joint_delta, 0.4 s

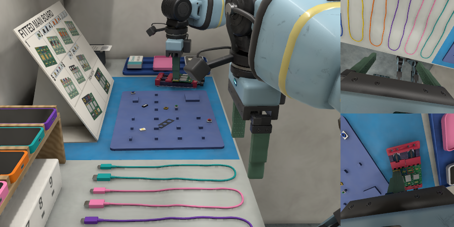R joints 108 72 -69 105 88 -99 44, 475 -427 42, 0 -1 -100, -21 -98 1, 0. L joints 137 54 -83 124 109 -101 72, 403 227 142, 0 0 -100, 0 -100 0, 110. Torso joints 339. Base. Camera 537 722 426, -3 -91 -41, -100 4 0

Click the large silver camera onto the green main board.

R530495480491512488499520 L501501501501501500500500 B500500500
